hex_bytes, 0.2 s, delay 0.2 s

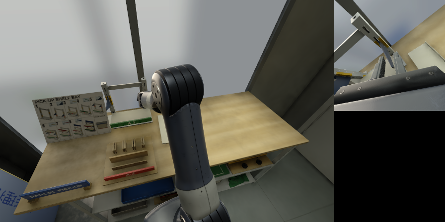R -111 505 673, -8 57 82, 97 23 -7, 24. Base. Camera 783, 0 67 74, 100 0 0

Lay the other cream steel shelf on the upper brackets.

8328C684969E823B14C89800800800
